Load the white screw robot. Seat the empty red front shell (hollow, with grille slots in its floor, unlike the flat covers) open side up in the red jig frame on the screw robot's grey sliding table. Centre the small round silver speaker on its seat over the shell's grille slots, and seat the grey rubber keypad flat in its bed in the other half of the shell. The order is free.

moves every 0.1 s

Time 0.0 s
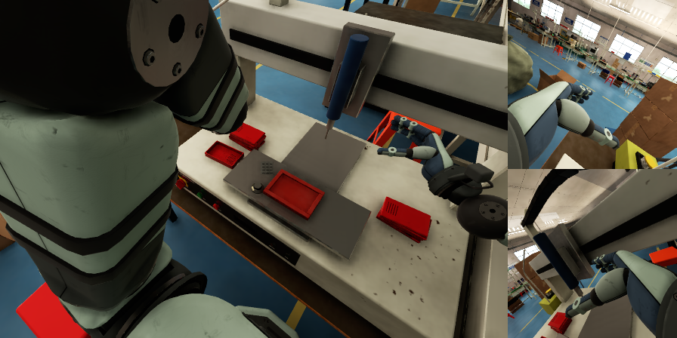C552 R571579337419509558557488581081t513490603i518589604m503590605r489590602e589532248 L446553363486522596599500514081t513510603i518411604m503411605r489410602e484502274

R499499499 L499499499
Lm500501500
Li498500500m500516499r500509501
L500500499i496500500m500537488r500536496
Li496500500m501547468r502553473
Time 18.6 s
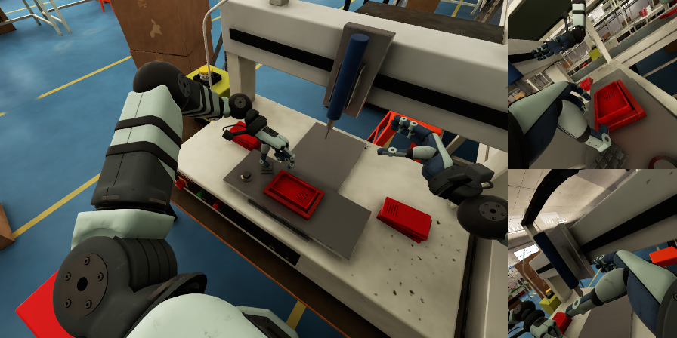C552 R571578337419509558557488581081t513490603i518589604m503590605r489590602e589531247 L517622352518590460414534539036t513494594i513427595m506464563r492466555e460553338

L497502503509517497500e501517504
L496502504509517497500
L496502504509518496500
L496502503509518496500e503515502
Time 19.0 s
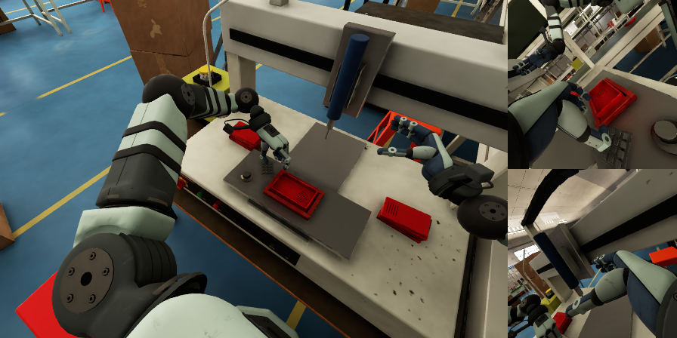C552 R571578337419509558557488581081t513490603i518589604m503590605r489590602e589531248 L516624355513594468429532563036t513494594i513427595m506464563r492466555e460560339

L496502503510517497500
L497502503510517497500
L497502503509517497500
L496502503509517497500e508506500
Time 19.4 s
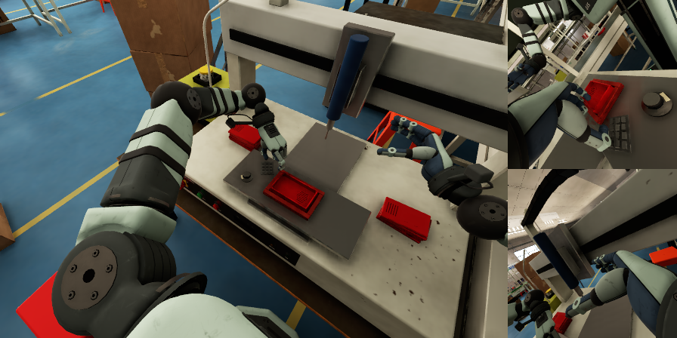C552 R570579337419509558557488581081t513490603i518589604m503590605r489590602e589532248 L514625357511597478449524582036t513494594i513427595m506464563r492466555e463564340

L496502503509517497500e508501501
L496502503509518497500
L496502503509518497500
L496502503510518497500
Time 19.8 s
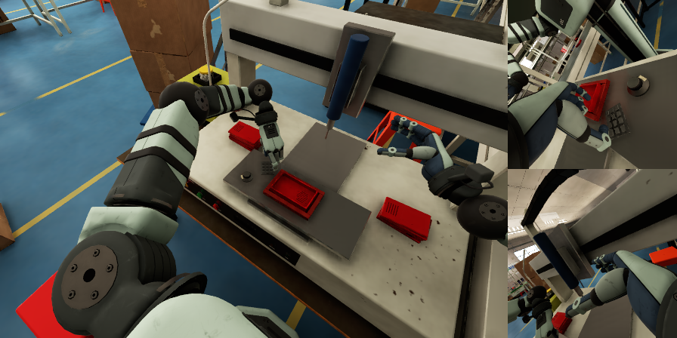C552 R570579337419509558557488581081t513490603i518589604m503590605r489590602e589531248 L512626360511599488473514595036t513494594i513427595m506464563r492466555e466564339

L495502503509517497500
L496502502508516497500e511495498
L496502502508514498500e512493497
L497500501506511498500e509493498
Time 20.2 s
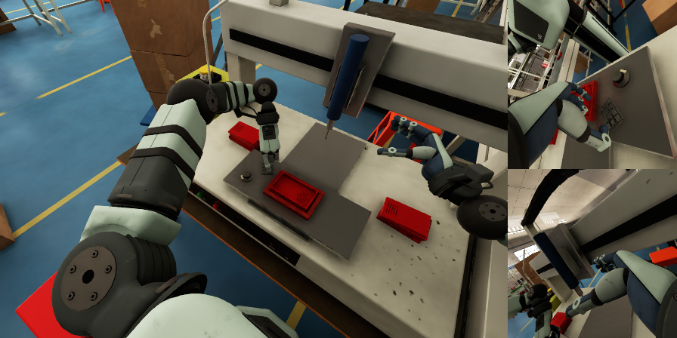C552 R570579336419509558557488581081t513490603i518589604m503590605r489590602e589531248 L511627362513599498495503600036t513494594i513427595m506464563r492466555e471562339

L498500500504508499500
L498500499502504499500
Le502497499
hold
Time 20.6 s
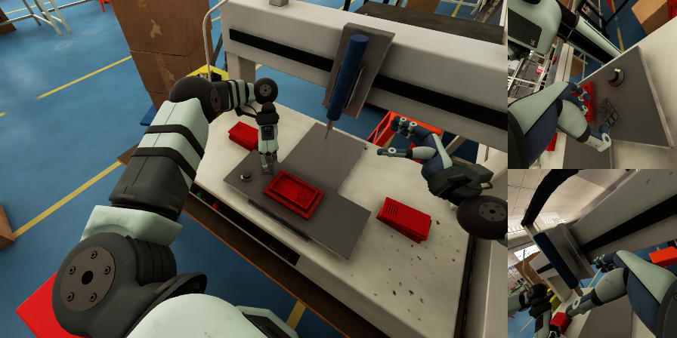C552 R570579336419509558557488581081t513490603i518589604m503590605r489590602e589532248 L510628362514599499500500600036t513494594i513427595m506464563r492466555e473560338

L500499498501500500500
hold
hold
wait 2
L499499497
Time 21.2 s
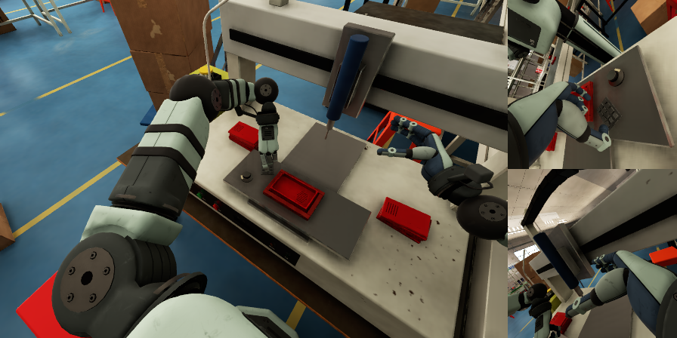C552 R570579336419509558557488581081t513490603i518589604m503590605r489590602e589532248 L510628362514599500500500600036t513494594i513427595m506464563r492466555e473559338

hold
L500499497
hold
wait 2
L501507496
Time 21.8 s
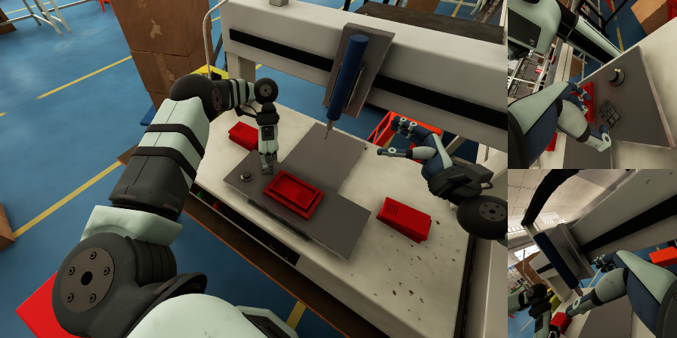C552 R570579336419509558557488581081t513490603i518589604m503590605r489590602e589532248 L510628362514599500500500600036t513494594i513427595m506464563r492466555e473559338

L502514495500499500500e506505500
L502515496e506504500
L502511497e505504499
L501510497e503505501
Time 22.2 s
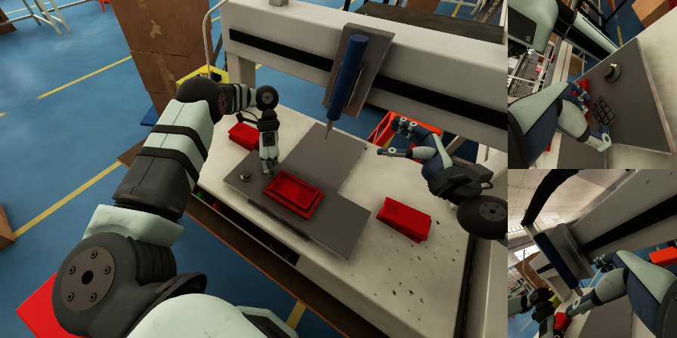C552 R570579336419509558557488581081t513490603i518589604m503590605r489590602e589532248 L511634361514599500499500600036t513494594i513427595m506464563r492466555e475560337

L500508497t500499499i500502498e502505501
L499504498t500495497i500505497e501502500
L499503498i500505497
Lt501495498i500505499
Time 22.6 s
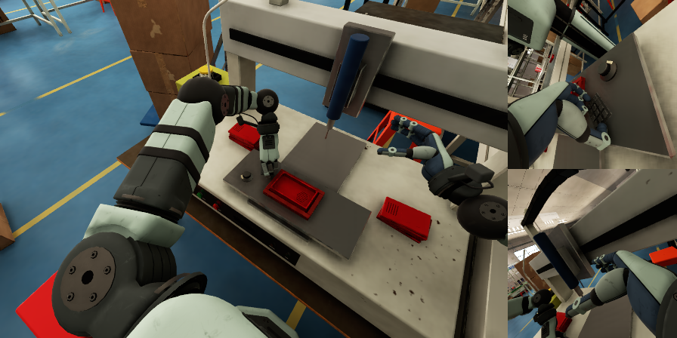C552 R570578337419509558557488581081t513490603i518589604m503590605r489590602e589531248 L511636361514599500499500600031t513491592i513431592m506464563r492466555e476560337

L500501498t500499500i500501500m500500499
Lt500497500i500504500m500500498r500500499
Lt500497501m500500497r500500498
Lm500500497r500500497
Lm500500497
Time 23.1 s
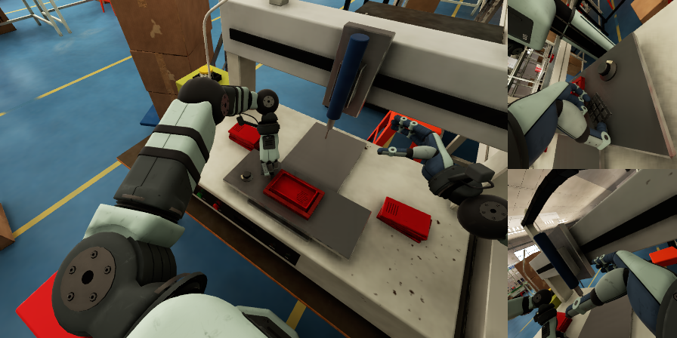C552 R570578337419509558557488581081t513490603i518589604m503590605r489590602e589531248 L511636361514599500499500600031t513490592i513431592m506464560r492466553e476560338

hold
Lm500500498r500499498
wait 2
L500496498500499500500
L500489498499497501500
